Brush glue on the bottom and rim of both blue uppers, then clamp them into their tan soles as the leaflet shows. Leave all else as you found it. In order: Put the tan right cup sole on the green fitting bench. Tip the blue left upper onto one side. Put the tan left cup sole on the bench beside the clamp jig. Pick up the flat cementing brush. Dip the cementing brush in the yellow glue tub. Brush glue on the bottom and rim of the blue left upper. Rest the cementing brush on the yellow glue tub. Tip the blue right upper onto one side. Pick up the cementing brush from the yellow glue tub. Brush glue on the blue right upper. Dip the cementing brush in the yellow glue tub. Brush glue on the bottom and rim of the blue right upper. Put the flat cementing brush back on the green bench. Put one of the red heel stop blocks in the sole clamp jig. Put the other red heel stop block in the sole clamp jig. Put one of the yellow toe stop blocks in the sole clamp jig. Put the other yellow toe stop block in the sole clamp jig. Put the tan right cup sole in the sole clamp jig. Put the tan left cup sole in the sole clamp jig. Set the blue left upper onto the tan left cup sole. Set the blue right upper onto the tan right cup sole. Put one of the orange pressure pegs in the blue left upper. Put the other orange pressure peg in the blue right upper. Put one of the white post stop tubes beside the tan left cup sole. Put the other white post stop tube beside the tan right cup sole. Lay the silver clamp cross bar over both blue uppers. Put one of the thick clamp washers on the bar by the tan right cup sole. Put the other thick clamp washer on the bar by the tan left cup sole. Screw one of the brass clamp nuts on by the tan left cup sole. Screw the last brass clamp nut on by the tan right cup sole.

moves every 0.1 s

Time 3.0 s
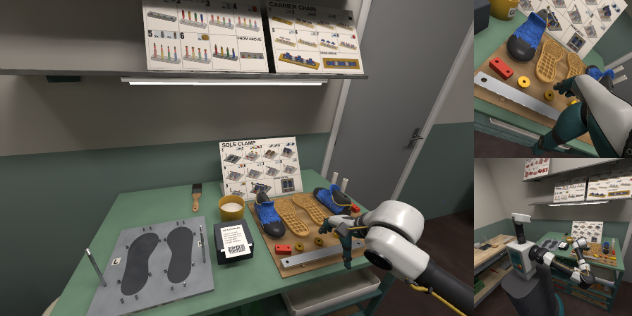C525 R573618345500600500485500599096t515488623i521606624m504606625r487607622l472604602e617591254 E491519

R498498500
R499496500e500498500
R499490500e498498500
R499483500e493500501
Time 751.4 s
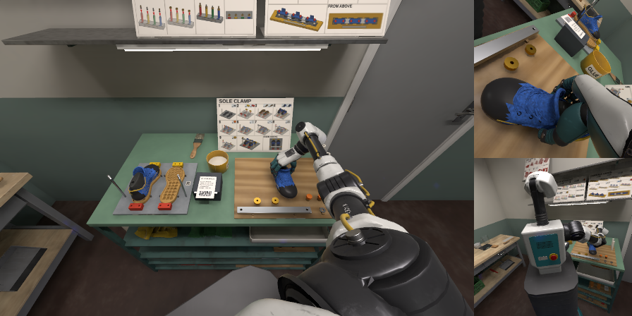C545 R552665387500600499401500484060t515510624i521584625m504585625r487585621l472588610e566602317 E470545

Rt501511499i500494499m500495499l500501500
Rt501513499i500493500m500494500l500501500
Rt501514499i500492500r500498500
Rt501516499i500492500l500501500
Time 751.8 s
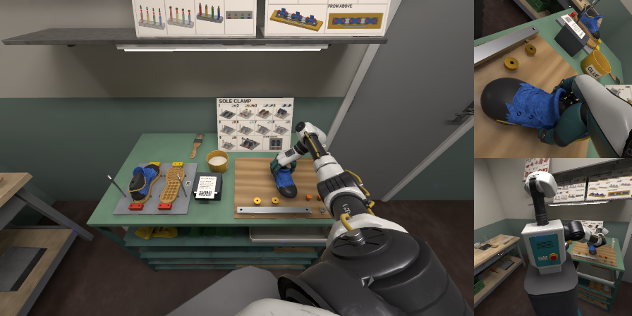C545 R552665387500600499401500484058t515510624i521583625m504584625r487584621l472588609e566602317 E470545

Rt501517498i500491499m500494499
Rt501519498m500493499r500498500
Rt501520498i500490499
hold
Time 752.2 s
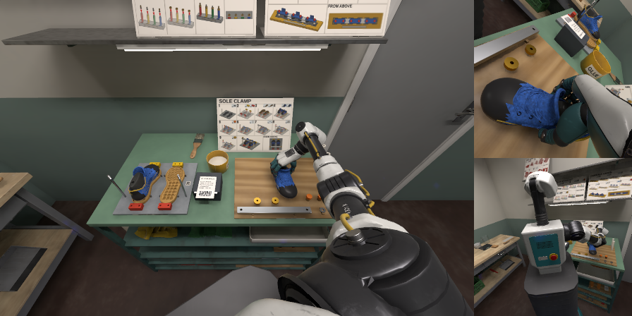C545 R552665387500600499401500484058t515510624i521582625m504583625r487584621l472589609e566602317 E470545

Rt502522497i499489499r501497500
Rt502523497m500492499
Rt502524497i499488499
Rt502525496i500487499r500497500
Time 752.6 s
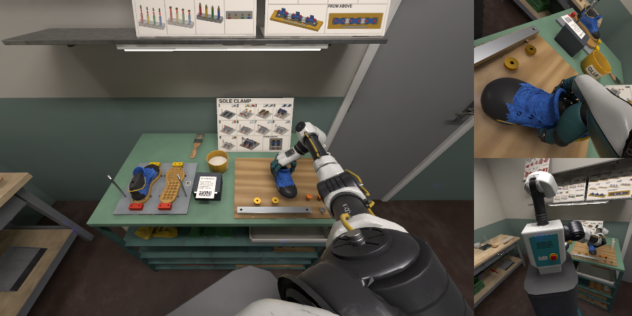C545 R552665387500600499401500484057t515510624i521582625m504583625r488584621l472589609e566602317 E470545

Rt502527496m500491499
hold
Rt502529495i499486498m500491498r500496500
R499495499
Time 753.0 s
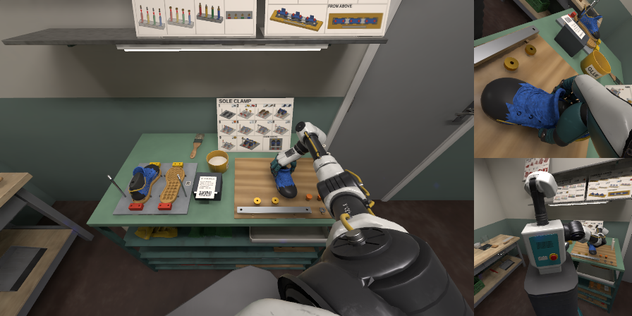C545 R552665387500600499401500484057t515511624i521582625m504583625r487583622l472589609e566602317 E470545

R499484499t502531494i500484498m501490498
R497472500500502499500
R488467502499510498500
R477468503498519497500
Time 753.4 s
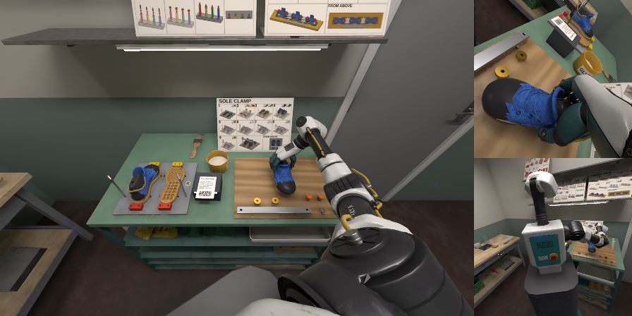C545 R549655387502600498400502494056t516511625i521582625m504583625r487583622l472589609e570601314 E470545

R466470504498528497500
R459471504498533498500
R456471504499537498500
R457471504500538498500
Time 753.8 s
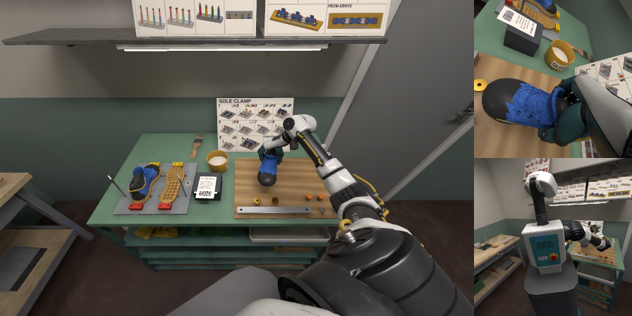C545 R533644390505600495409506541056t516511625i521582625m504583625r487583622l472589609e574605309 E470545

R456471503501539499500
R456471503502539499500
R456471502502539500500
R457471502502539500500
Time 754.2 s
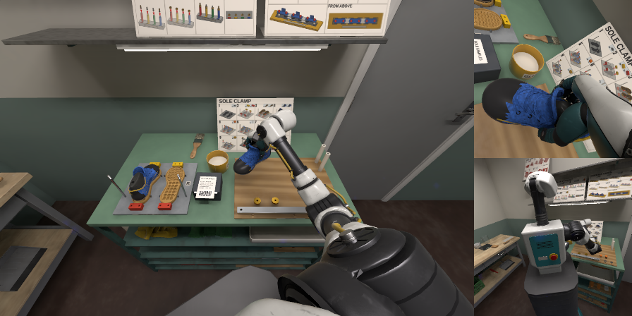C545 R515633392502600495444505583056t516511625i521582625m504583625r487583622l472589609e560615307 E470545

R460473502502538501500
R463474501502536501500
R468477500502532500500
R473480499502526500500
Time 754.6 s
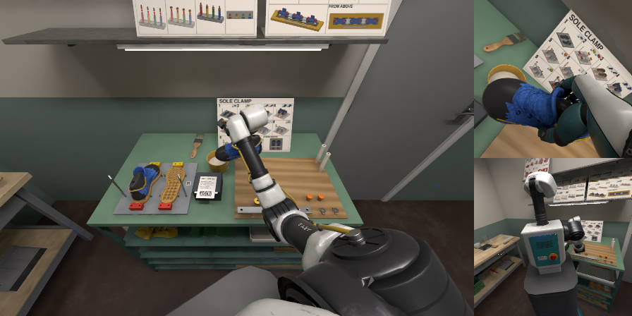C545 R502624393499600498491502600056t516511624i521582625m504583625r487583622l472589609e530621307 E470545

R480484498502519500500
R486488498501513500500
R493493498
hold
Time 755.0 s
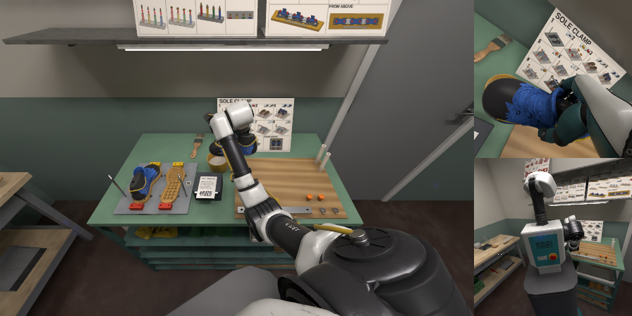C545 R497621393498600500506500600056t516511624i521582625m504583625r487583622l472589609e517619307 E470545

hold
hold
Rt500531493r501496499
B501502499
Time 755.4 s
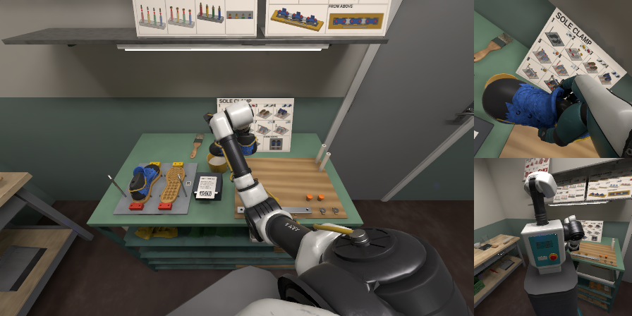C545 R497621393498600500506500600056t516512624i521582625m504583625r488583621l472589609e516619307 E470545

B502508497
B505515494
B508523491
B510531488
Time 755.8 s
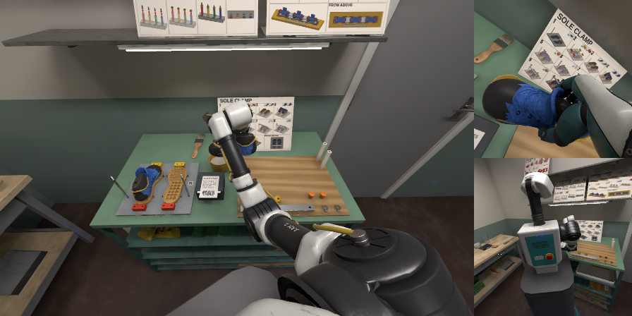C545 R495621392498600500506500600056t516512624i521582625m504583625r488583621l472589609e515619307 E470545

B512538485
B515544483
B517550480
B519555478
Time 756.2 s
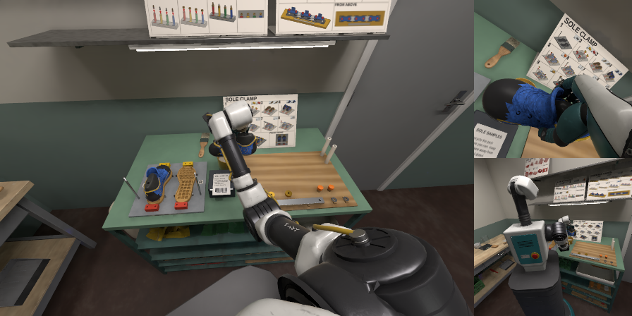C545 R496621392498600500506500600056t516512624i521582625m504583625r488583621l472589609e517619308 E470545

B520559477
B521562476
B523564474
B524566473
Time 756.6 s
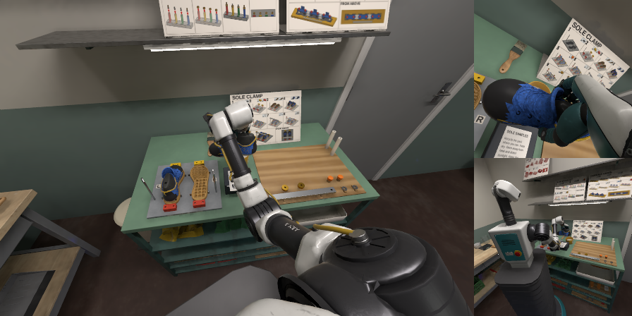C545 R496621393498600500506500600056t516512624i521582625m504583625r488583621l472589609e519619308 E470545

B523567474
B522567474
B522565474
B522563475
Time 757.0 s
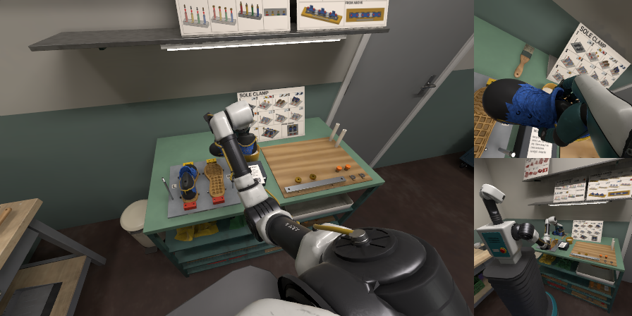C545 R497621393498600500506500600056t516512624i521582625m504583625r488583621l472589609e520619308 E470545

B521561476
B519556478
B518552480
B516547481
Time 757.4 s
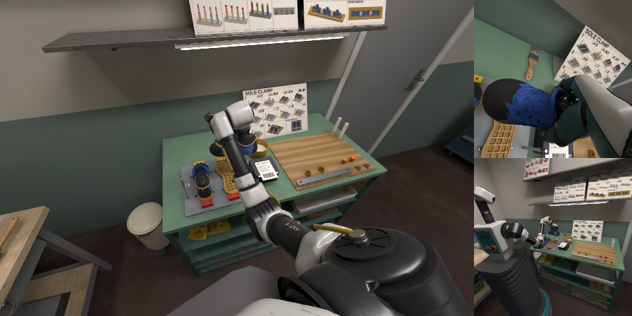C545 R497621393498600500506500600056t516512624i522582625m504583625r488583621l472589609e520619308 E470545

B514541483
B511534487
B509527490
B507520492
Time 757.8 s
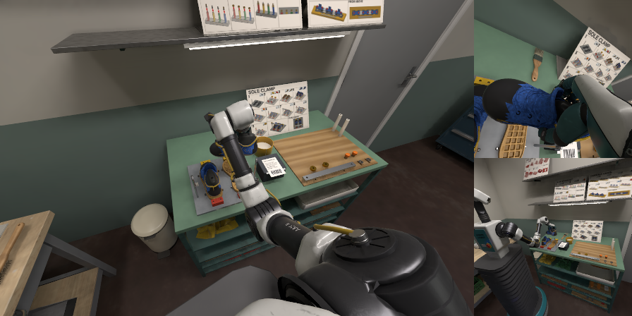C545 R498621393499600500506500600056t516512624i522582625m504583625r488583621l472589609e519619308 E470545

B504512495
hold
hold
B500500500
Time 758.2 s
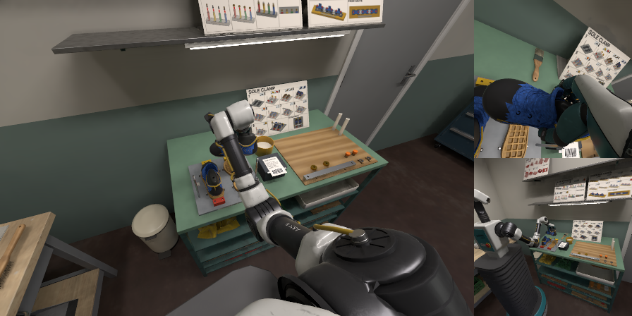C545 R497621393498600500506500600056t516512624i522582625m504583625r488583621l472589609e517619307 E470545

R498501499499504501500
R493504499497509502500
R492509500496515504500
R495513501495521505500
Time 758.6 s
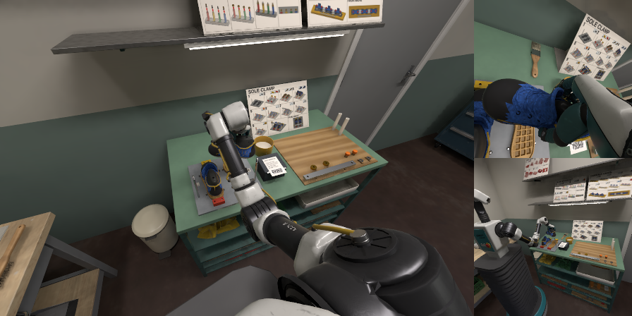C545 R495625393494600496522505597056t516512624i522582625m504583625r488583621l472589609e514618307 E470545

R499520502495527506500
R501524501496531506500
R503529499498533503500
R502530496499535500500
